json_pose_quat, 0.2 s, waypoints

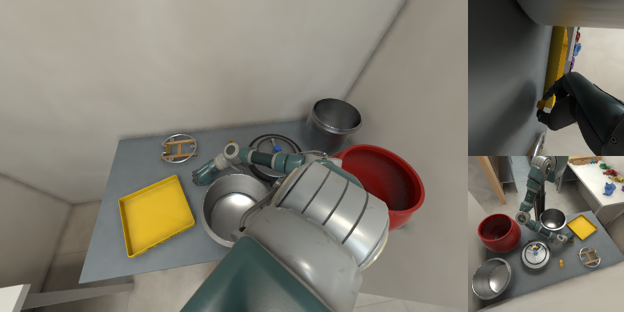R 467 -211 27, 74 25 -62, -31 95 1, 11, tips 16 29 123, 16 65 125, 7 45 62, -10 43 56, -22 42 51. Base. Head -48 56. Camera 99 -58 734, 37 -41 -83, -74 -67 0
{"arm": {"position": [0.467, -0.211, 0.027], "rotation": [0.430, -0.138, 0.889, 0.072], "gripper": 0.011, "thumb": [0.016, 0.029, 0.123], "index": [0.016, 0.065, 0.125], "middle": [0.007, 0.045, 0.062], "ring": [-0.010, 0.043, 0.056], "little": [-0.022, 0.042, 0.051]}, "base": [0.000, 0.000, 0.000], "head": [-0.838, 0.976]}

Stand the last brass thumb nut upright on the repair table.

{"arm": {"position": [0.467, -0.210, 0.025], "rotation": [0.432, -0.140, 0.888, 0.070], "gripper": 0.000, "thumb": [0.016, 0.043, 0.119], "index": [0.018, 0.052, 0.121], "middle": [0.007, 0.045, 0.063], "little": [-0.021, 0.041, 0.051]}, "head": [-0.837, 0.976]}
